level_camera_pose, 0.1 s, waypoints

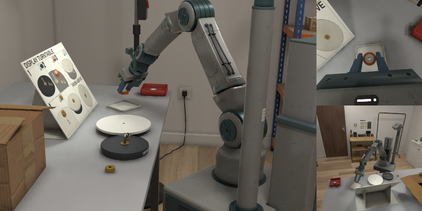R -134 497 1797, -42 77 48, 75 -1 66, 35. Base. Camera 580, 1 30 95, 100 -2 0
R467624699458577548575499566035 B500500500

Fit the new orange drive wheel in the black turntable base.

R468620691460580544570496571000
